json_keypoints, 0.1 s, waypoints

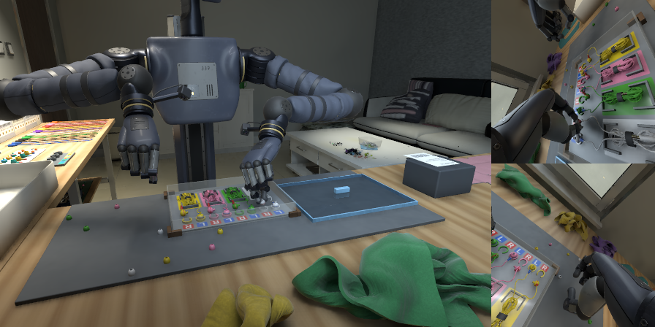R 506 -162 105, 0 0 -100, 100 0 0, 11, tips 17 29 106, 17 66 108, 6 43 74, -10 40 66, -21 39 60. L 516 68 40, 30 8 -95, -52 85 -10, 0, tips 15 -35 124, 16 -56 125, 6 -45 65, -10 -41 58, -22 -41 53. Base. Camera 1110 -147 324, -91 28 -30, 29 96 -2
{"right": {"points": [505.3, -162.4, 224.8, 490.2, -162.4, 104.8, 521.0, -162.4, 104.9], "thumb": [17.4, 28.5, 106.1], "index": [17.4, 65.5, 108.1], "middle": [6.5, 43.2, 74.4], "ring": [-9.6, 40.3, 66.4], "little": [-21.2, 39.0, 59.8]}, "left": {"points": [479.9, 58.6, 154.5, 511.0, 76.2, 39.5, 521.4, 59.2, 41.5], "thumb": [15.4, -35.2, 124.1], "index": [16.1, -55.9, 125.2], "middle": [6.4, -44.6, 65.2], "ring": [-9.6, -41.3, 58.1], "little": [-21.5, -40.9, 52.6]}, "base": [0.0, 0.0, 0.000]}

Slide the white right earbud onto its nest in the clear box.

{"right": {"points": [505.7, -162.6, 224.9, 490.2, -162.1, 104.9, 521.2, -162.3, 104.9], "thumb": [17.2, 29.0, 105.8], "index": [16.7, 66.1, 108.9], "middle": [6.4, 43.3, 74.8], "ring": [-9.6, 40.3, 66.5], "little": [-20.9, 39.0, 60.2]}, "left": {"points": [474.5, 55.9, 148.7, 517.7, 77.6, 38.4, 527.6, 59.5, 40.6], "thumb": [16.1, -41.1, 122.5], "index": [16.2, -51.6, 123.1], "middle": [6.3, -44.7, 65.0], "ring": [-9.7, -41.1, 58.4], "little": [-21.0, -40.5, 52.8]}, "base": [0.3, 0.0, 0.001]}
